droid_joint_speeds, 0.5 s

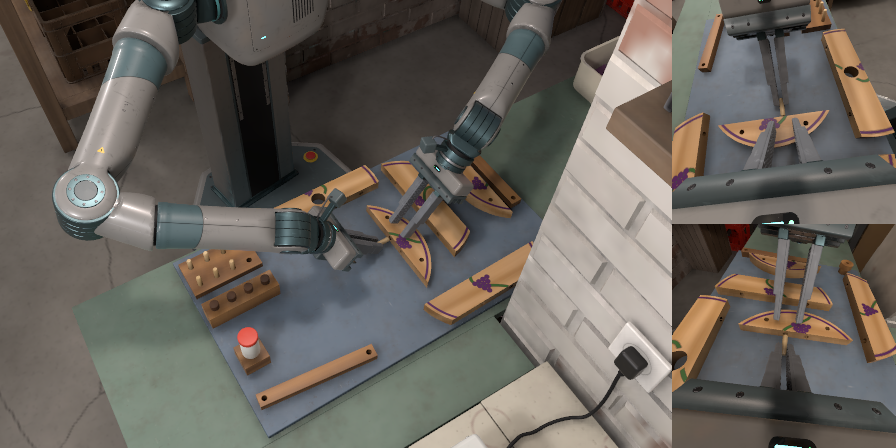R joints 76 55 -97 109 -75 37 -41, 569 -143 811, 12 69 -71, 99 -17 0, 8. L joints 82 23 -97 94 -77 50 -37, 581 -74 830, -10 -58 -81, -99 17 0, 31. Torso joints 638. Base. Camera 1108 -698 1966, -44 37 -81, 65 76 -1

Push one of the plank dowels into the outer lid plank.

[0.01, -0.03, -0.01, 0.01, -0.05, -0.02, 0.07, 1.00, 0.00, 0.00, 0.00, 0.00, 0.00, 0.00, 0.00, 0.76, 0.000, 0.000, 0.000, 0.000]
